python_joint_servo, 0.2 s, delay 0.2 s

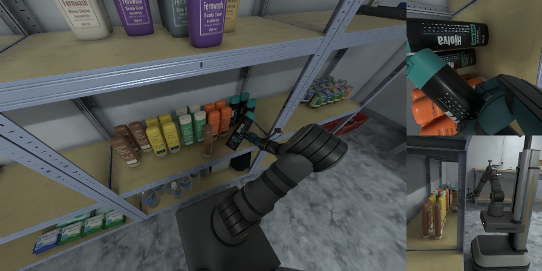R joints 84 34 18 118 75 73 5, 389 -233 126, 70 63 35, 54 -15 -83, 34, tips 12 14 104, 19 60 105, 5 61 105. Torso joints 174. Base. Camera 12 129 640, 61 -24 -75, -37 -93 0
arm.servo_j([1.464, 0.585, 0.310, 2.057, 1.307, 1.270, 0.089])
arm.gripper.move(0.034)
arm.move_thumb(0.012, 0.014, 0.104)
arm.move_index(0.019, 0.060, 0.105)
arm.move_middle(0.005, 0.061, 0.105)
torso.move(0.174)
base.move(0.000, 0.000, 0.000)

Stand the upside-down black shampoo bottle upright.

arm.servo_j([1.498, 0.671, 0.390, 2.042, 1.464, 1.259, -0.744])
arm.gripper.move(0.019)
arm.move_thumb(0.017, 0.047, 0.094)
arm.move_index(0.017, 0.038, 0.098)
arm.move_middle(0.004, 0.047, 0.101)
